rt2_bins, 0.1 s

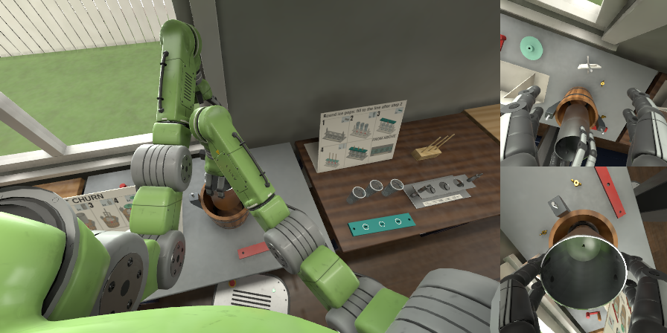R 408 150 294, 0 2 -100, -100 10 0, 98, tips 19 -57 147, 18 57 147, -18 56 147, -18 -57 147. L 581 249 380, 0 0 -100, 61 -79 0, 126, tips 18 73 147, 18 -73 147, -18 -73 147, -18 73 147. Base. Head 9 57. Camera 103 12 875, 53 8 -84, 15 -99 0

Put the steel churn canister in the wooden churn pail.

0 128 128 128 128 128 128 86 128 128 128 128 128 128 128 128 128 128 128 128 127 136 125 128 128 150 35 128 125 128 128 131 128 128 131 128 128 125 128 128 128 128 128 128
